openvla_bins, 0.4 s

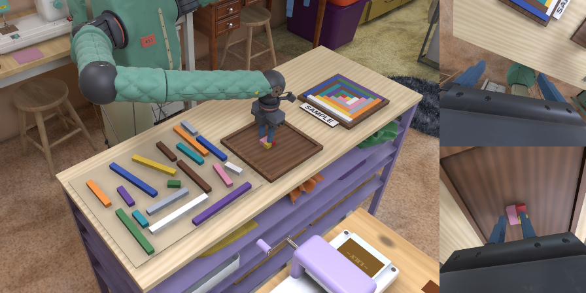R 156 -36 1443, 0 74 67, 64 52 -57, 30. L 294 -520 1600, 0 74 67, -64 52 -57, 110. Camera 983, 0 -74 -67

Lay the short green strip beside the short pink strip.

127 129 128 128 128 128 69 128 128 128 128 128 128 255
